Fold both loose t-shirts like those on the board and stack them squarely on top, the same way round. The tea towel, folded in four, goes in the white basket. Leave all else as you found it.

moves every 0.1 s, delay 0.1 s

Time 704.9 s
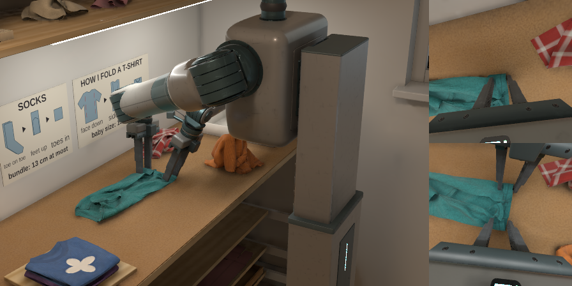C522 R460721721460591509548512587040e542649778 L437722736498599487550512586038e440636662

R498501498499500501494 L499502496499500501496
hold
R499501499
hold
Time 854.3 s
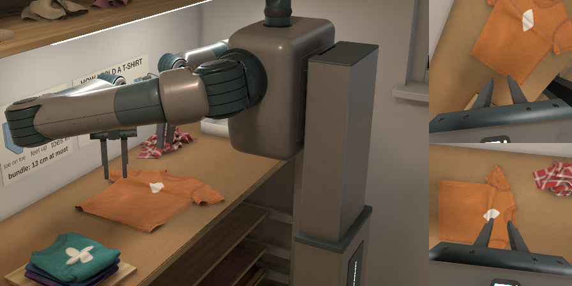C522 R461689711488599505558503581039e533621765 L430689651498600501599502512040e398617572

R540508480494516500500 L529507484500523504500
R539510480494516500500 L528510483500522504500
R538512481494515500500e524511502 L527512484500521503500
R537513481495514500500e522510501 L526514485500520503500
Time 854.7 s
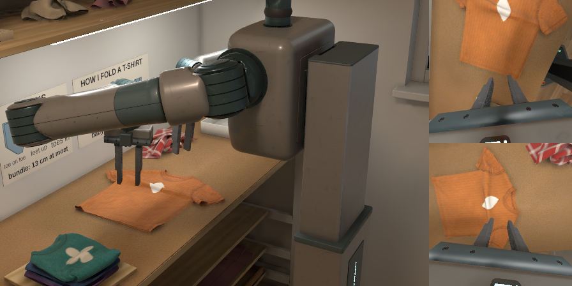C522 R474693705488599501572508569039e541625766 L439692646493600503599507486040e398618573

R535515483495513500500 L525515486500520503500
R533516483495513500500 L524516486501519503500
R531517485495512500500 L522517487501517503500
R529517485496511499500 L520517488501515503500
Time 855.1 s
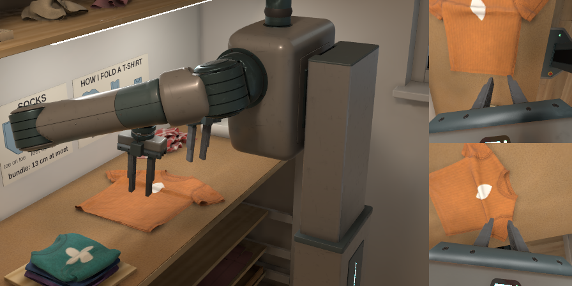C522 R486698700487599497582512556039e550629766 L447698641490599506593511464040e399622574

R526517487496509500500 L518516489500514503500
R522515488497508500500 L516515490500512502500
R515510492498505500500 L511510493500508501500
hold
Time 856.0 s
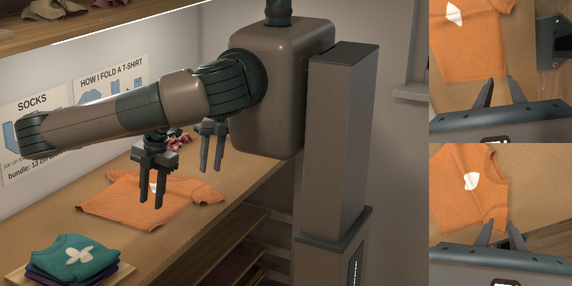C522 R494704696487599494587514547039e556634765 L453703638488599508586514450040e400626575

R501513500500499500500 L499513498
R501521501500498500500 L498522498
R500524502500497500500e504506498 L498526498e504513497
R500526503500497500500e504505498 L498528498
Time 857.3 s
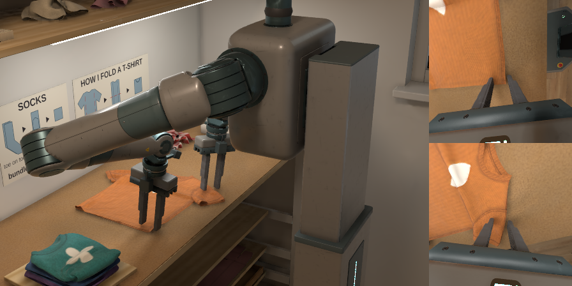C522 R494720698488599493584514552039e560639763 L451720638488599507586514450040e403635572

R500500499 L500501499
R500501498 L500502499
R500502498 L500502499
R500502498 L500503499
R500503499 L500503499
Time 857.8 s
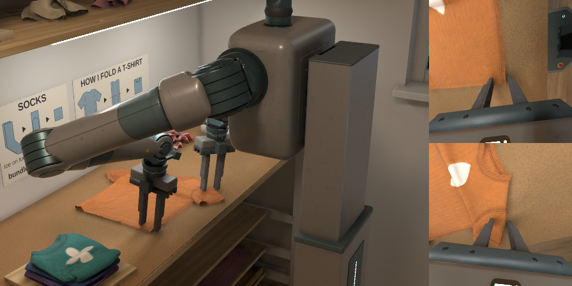C522 R494721698488599493584514552039e560639763 L451721638488599507586514450040e404636572

L500503499
R500502499 L500502500
R500502499500500500496 L501502499500500500496
R500502499 L501503499
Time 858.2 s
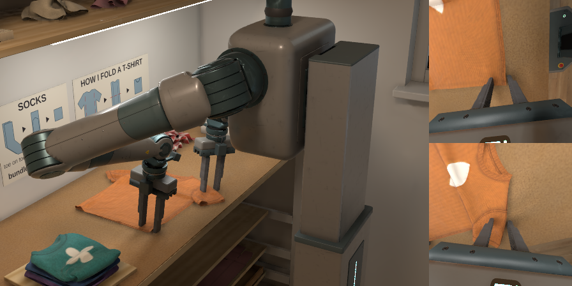C522 R494722698488599493584514552037e560640762 L451722638488599507586514450040e404636572

R500502499500500500497 L501503499500500500496
R500502499
R500502499500500500494 L500502499500500500495
hold
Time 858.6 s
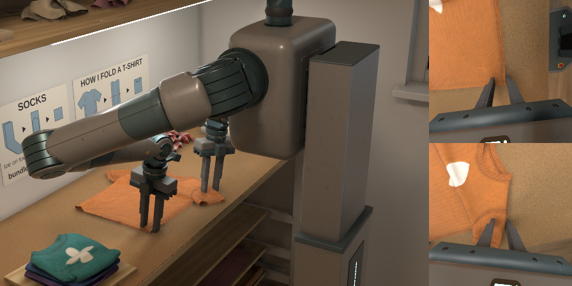C522 R494723698488599493584514552027e560640762 L452723638488599507586513450027e404636572

L499502500
R500501498
R500501499500500500497 L499502500500500501497
L499501500
hold
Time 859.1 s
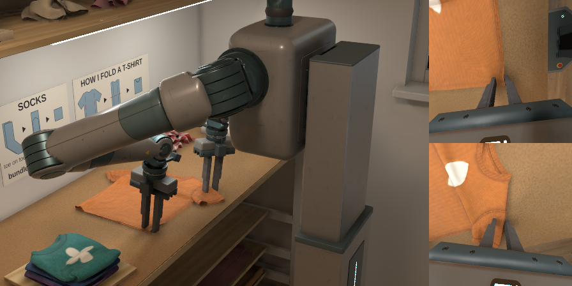C522 R494723698489599493584513552024e559640762 L452723638489599506586513450025e404636572

hold
R499501498499500501495 L498501500501500501494
hold
hold
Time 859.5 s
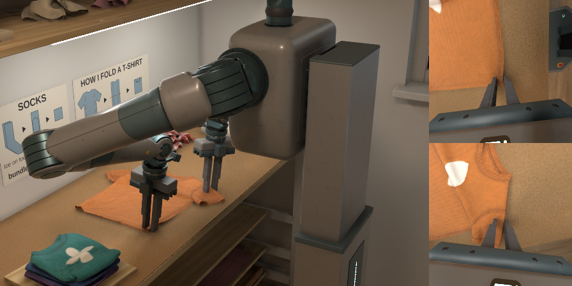C522 R494723698489599493584513552020e559640762 L451723638488599506585513450019e404636572

L500502499
R500501498500500501496 L499502499500499501497
hold
hold
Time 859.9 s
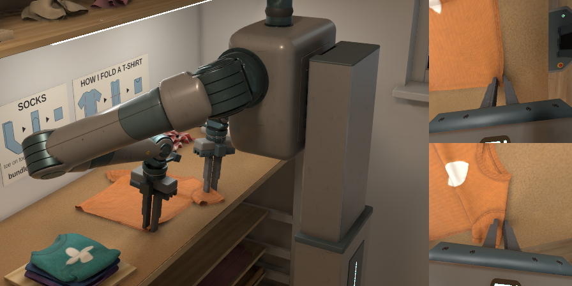C522 R494723698488599493584514552016e560640762 L452723638488599506586513450017e404637572

L499501500
R500501498500500500496 L499501500501500501494
hold
L500502499
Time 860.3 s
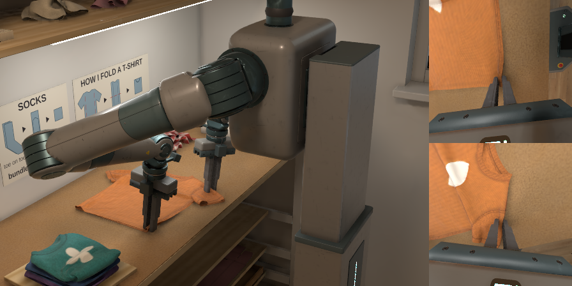C522 R494723698488599493584514552012e559640762 L451723638488599507586514450011e404637572

R500501499
R500501499499500500494 L500502499500500500494
R500501499499500500494 L500501499500500500494
R500501499 L500501499
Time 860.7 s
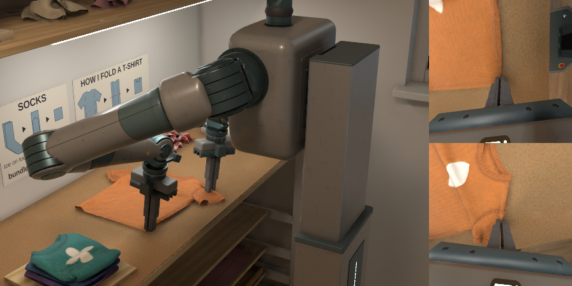C522 R494723697489599492584514552004e560640762 L451723638488599507586514450004e404637572

hold
L500502499
hold
hold
hold
R500502499
hold
hold
R500501499
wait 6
R500502499
hold
R500501499 L500501499
hold
L500502499
hold
hold
R500502499
hold
R500501499
hold
hold
hold
R500502499 L500501499
hold
R500501499 L500502499
hold
hold
hold
hold
R500502499
hold
L500501499
R500501499
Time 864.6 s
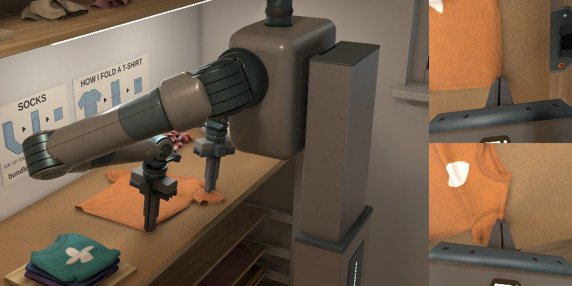C522 R494723697489599492584514552004e560640762 L451723638488599507586514450003e404637572

L500502499
hold
hold
hold
R500502499
hold
R500501499
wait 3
R500502499 L500501499
hold
hold
L500502499
hold
hold
R499494500501500500500 L499495499
R497486500 L498488500499500499500
R495476501501500499500 L497481501499500498500
R495470502501500498500 L496476502499500498500
R494466503 L495472502499500498500
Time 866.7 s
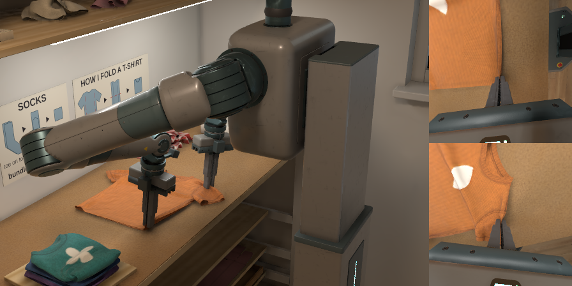C522 R493718698489599493584513552004e559639763 L450719638489599506586512450003e403635572

R493463503502500498500 L495470502499500498500
R491461504502500498500e482481507 L494468503499500497500
R490460505502500497500 L493468503499500497500
R489460506502500497500 L492468503498500497500
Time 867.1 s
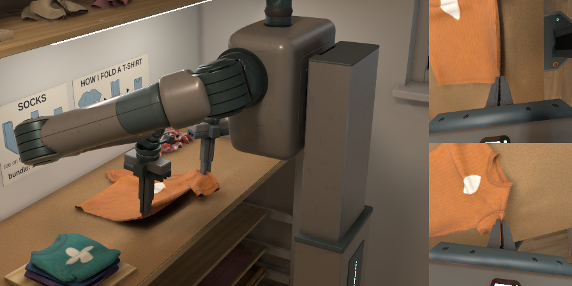C522 R490704700492600495585510552004e553632765 L448708640492600505586509450003e400626572

R488460507502500497500 L492468503498500497500e493473501
R487460507502500497500 L491468504498500497500
R486461508502500497500 L491469504
R485463508502500497500 L491471504498500497500
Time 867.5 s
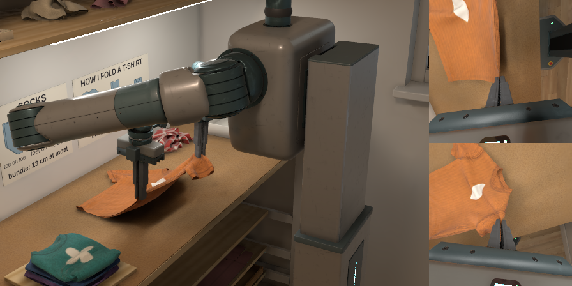C522 R485691703495600497585506552004e546625766 L445697641496600503586505450003e398618572

R485465508 L490472504
R485467509501500498500 L490475504498500497500
R486470509501500498500 L491477504
R487474507502500498500e484483501 L492480503499500498500
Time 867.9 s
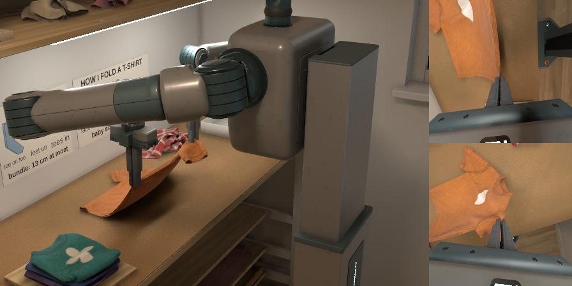C522 R480679706498600499585503553004e540619767 L441688643499600501586501450003e397611572

R489478506502500498500 L494483503
R493486503 L496489501499500499500
hold
R500497500
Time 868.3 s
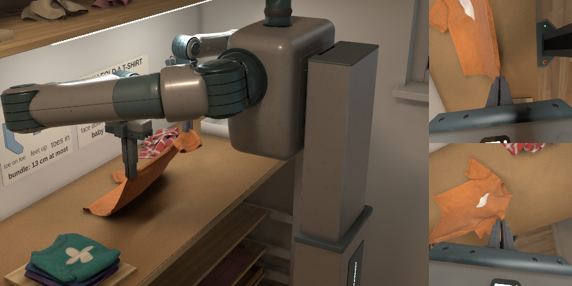C522 R477674708500600500585500553004e537615767 L439684644500600500586500450003e396608572

hold
hold
hold
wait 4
B498500500
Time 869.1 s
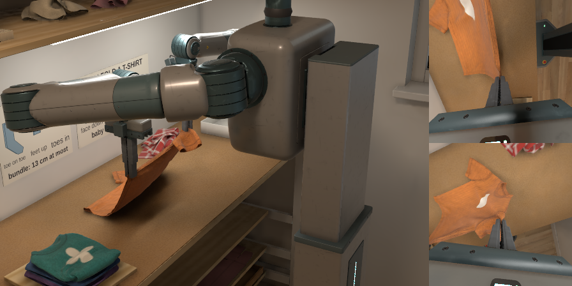C522 R477674708499600500585500553004e537615767 L439684644500600500586500450003e396608572

B490500500
B477500500
B463500500
B451500500
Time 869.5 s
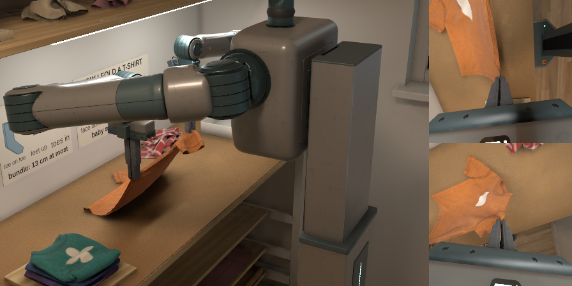C522 R481674705500600500585500553004e540615765 L443685642501600499586499450003e400608570

B442500500
B436500500
B433500501
B434500501
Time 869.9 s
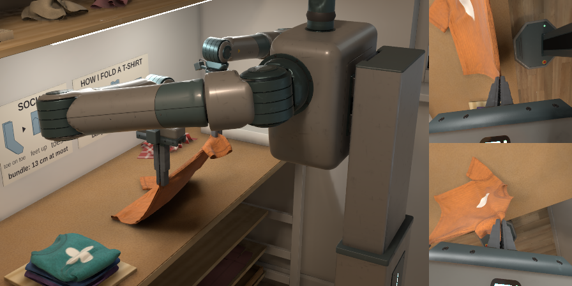C522 R506674691499600500585500553004e566615750 L469684627500600500586500450003e425608555

B438500500
B445500500
B454500500
B465500500
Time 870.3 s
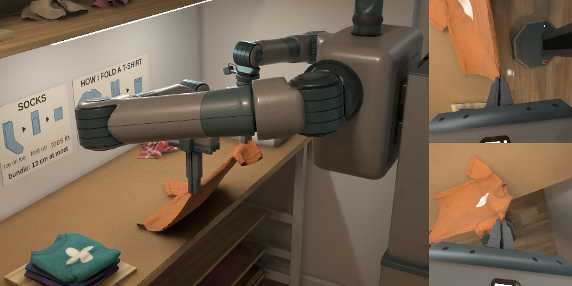C522 R526674679499600500585500553004e585615739 L489684615500600500586500450003e445608543

B478500500
hold
hold
hold
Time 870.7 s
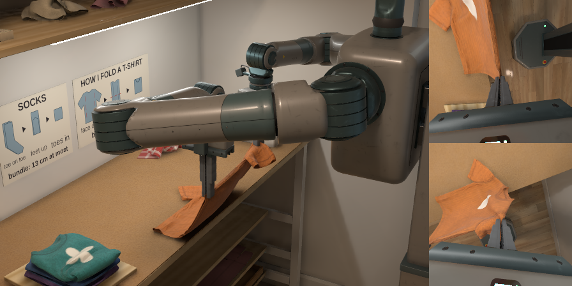C522 R531674676499600500585500553004e590615736 L494684612500600500586500450003e450608540

hold
R504498497500500500500
hold
hold
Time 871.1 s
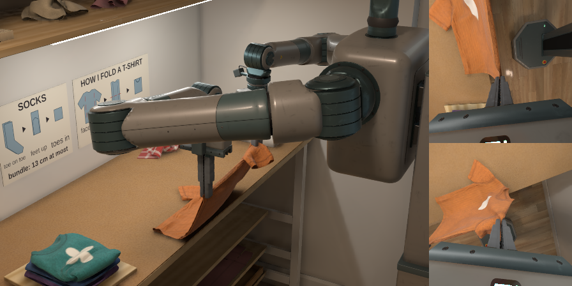C522 R530674676500600500585500553004e590615736 L493684613500600500586500450003e450608540

hold
hold
hold
hold
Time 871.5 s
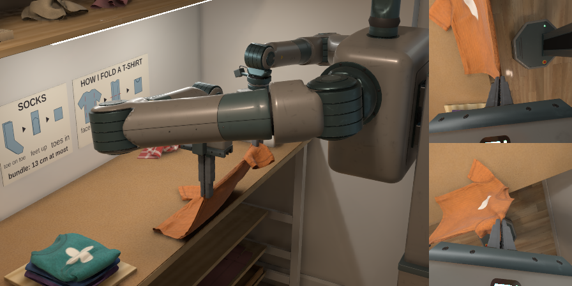C522 R530674676500600500585500553004e590615736 L493684613500600500586500450003e450608540

R501498499
R501499499
hold
hold
R502491498 L502492498
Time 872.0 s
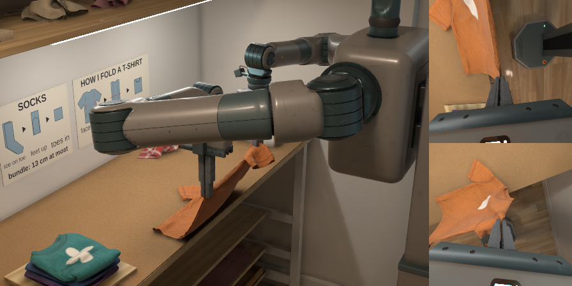C522 R530674676500600500585500553004e590615736 L493684613500600500586500450003e450608540

R503483497 L503483498
R504473497 L504474497
R505469496 L505469496
R505464496 L506464496
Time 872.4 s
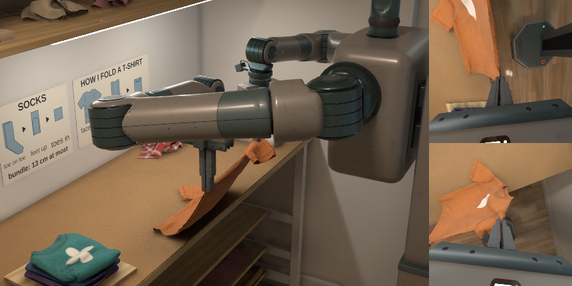C522 R531667676499600500585500553004e589612736 L494677612500600500587500450003e450604540

R506461495 L506461496
R506458495 L506459495
R507457495e496466502 L507457495
R507456495e498459502 L507456495
